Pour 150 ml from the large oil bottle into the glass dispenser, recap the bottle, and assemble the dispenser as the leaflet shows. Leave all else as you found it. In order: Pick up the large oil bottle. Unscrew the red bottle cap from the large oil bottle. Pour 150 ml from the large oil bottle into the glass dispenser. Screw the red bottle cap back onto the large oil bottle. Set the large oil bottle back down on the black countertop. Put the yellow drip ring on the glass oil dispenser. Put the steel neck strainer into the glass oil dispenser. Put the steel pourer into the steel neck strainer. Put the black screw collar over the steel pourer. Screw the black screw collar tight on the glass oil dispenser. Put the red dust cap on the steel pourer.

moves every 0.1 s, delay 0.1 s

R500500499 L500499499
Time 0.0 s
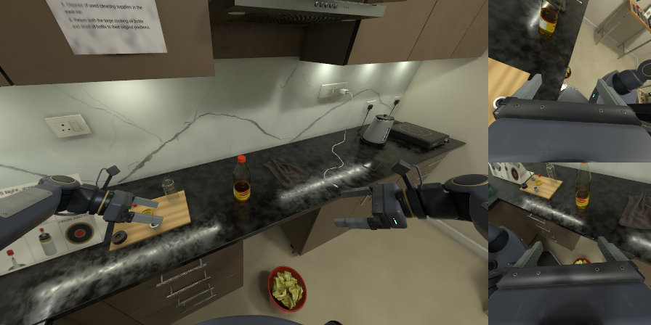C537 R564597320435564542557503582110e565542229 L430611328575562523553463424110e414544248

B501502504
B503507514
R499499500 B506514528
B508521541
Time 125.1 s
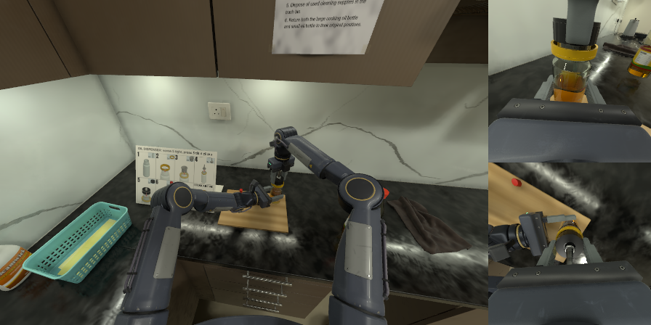C537 R538635388499600499599501516051e571582318 L542655390589517541542500409058e446595325

R500499498500551500500
R500499498500549500500
R499499499499541499500
R499499499499532500500
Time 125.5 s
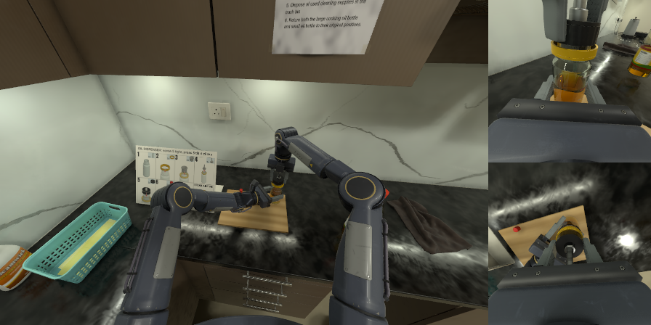C537 R538635389499600500585501448051e570580317 L542655390589517541542500409058e446594325

R499499499500525500500
R500499498500522500500
R500499499499521500500
R500499499499521500500
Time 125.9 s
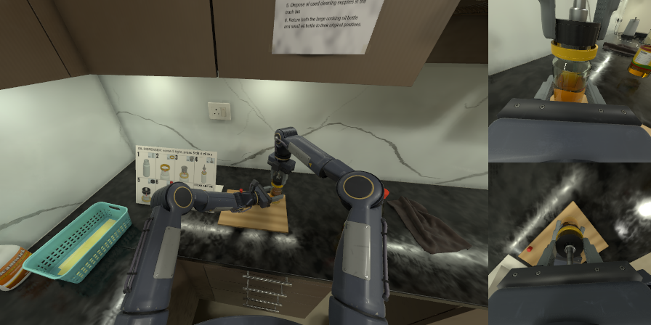C537 R538635388499600500564500423051e569579316 L542655390589517541542500409058e446594325

R499499498500520500500
R499500498500520500500
R500500499499521500500
R500499499499520500500
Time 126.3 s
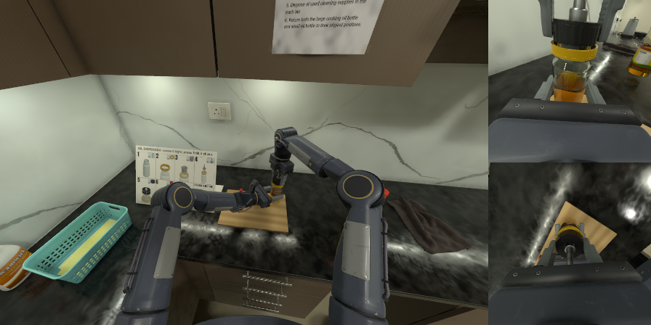C537 R538635388499600500539500408051e569578316 L542655390590517540541500409058e446595325

R500500498500517500500
R500499499500495500500 L499499499500499500500
hold
hold
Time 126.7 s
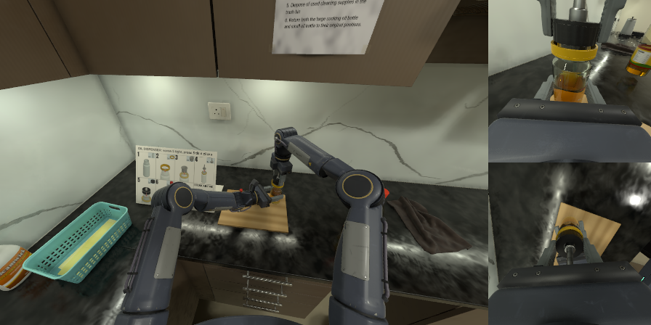C537 R538635389499600500531500405051e568578316 L542655391589518542542500409058e446594325

R499499498
hold
R499499498500497500521 L500499498500503500538
hold
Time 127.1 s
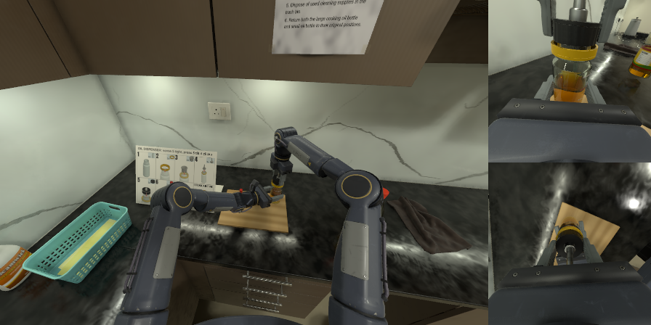C537 R538635389499600500532500405051e568578316 L542655391589517542543500410058e446595325

hold
hold
hold
hold
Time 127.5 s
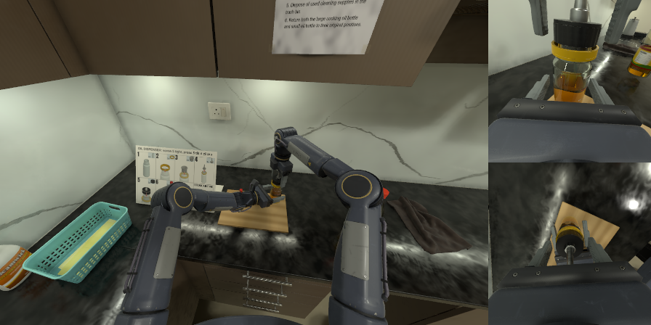C537 R537635388499600500534500406072e568578316 L542655391590517540541500409092e446595325

hold
hold
hold
hold
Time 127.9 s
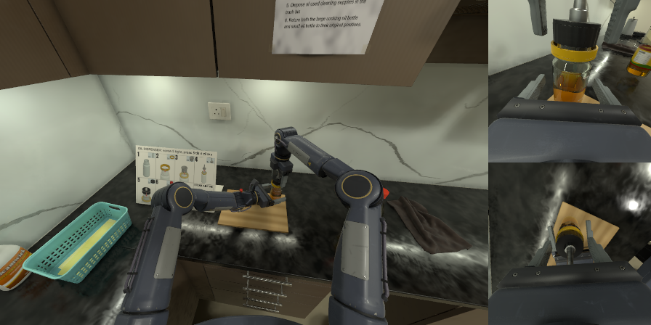C537 R537635388499600500534500406072e568578316 L542655390590517540540500409096e446595325

R500495499 L496498497
R500490499 L492497495
R499482499 L485495492
R499475498 L479494489
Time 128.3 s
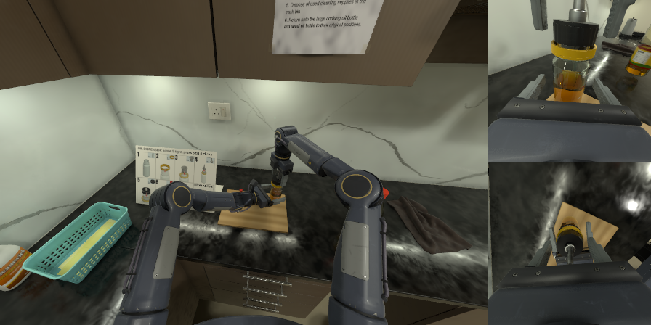C537 R538631389499600500534500406072e567577316 L539654389590518540540500409096e443592324

R499468498 L470493485
R498466498501499500468 L464491482499500501500
R495472497502497500500 L459489479498500504500
R490478495504493501500 L456488477498500506500
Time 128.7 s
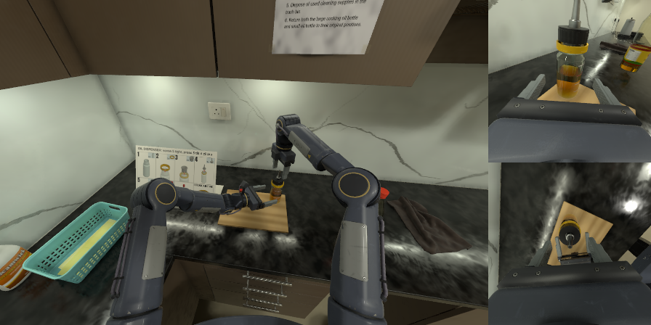C537 R537619388499600501535501406072e564574315 L526652383590519540541499409096e432583318

R482484492507487502500 L455488476497500508500
R474489489510481502500 L452488475495500510500
R469494487514476503500 L450487474494499511500
R467499489516472503500 L450487474494499512500
